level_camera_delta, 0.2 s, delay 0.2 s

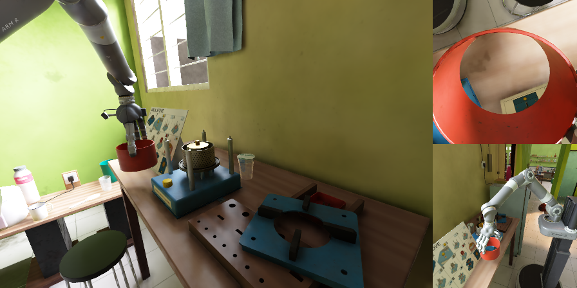R -359 217 792, 0 100 0, -24 0 97, 152, tips 0 -92 176, 30 79 178, 0 86 178, -30 78 178. Base. Camera 400, -2 28 96, 100 7 0

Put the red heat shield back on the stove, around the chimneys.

R519408496500495500487t500514505i500491502m500493502r500490502 B500500500
